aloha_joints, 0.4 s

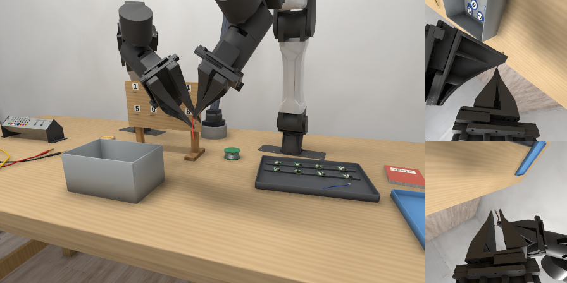R joints 42 45 49 35 63 21, 440 172 1004, 20 80 -56, -64 54 54, 14. L joints 3 14 81 56 67 28, 459 191 1024, 42 -42 -81, -20 83 -53, 0. Camera 876 430 1117, -86 -43 -29, -44 90 -1
[0.058, 0.242, 1.422, 0.980, 1.169, 0.490, 0.00, 0.742, 0.785, 0.859, 0.606, 1.095, 0.360, 0.19]

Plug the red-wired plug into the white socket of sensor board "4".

[0.058, 0.242, 1.422, 0.980, 1.163, 0.483, 0.00, 0.742, 0.785, 0.859, 0.606, 1.095, 0.357, 0.19]
